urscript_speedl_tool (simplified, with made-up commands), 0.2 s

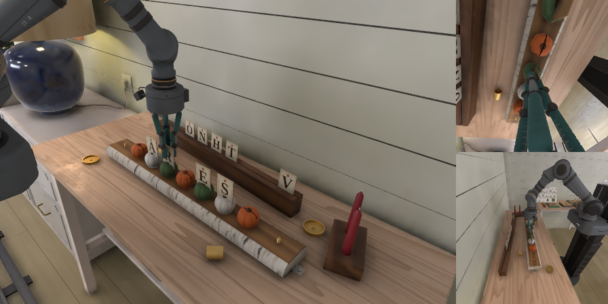R -161 449 791, -1 100 1, 29 1 -96, 15. Base. Camera 570, 1 49 87, 100 -3 0

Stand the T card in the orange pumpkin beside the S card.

speedl(in_tool([0.000, 0.000, 0.000, 0.00, 0.00, 0.00]), a=5)
rq_move(226)
set_base([0.000, 0.000, 0.00])
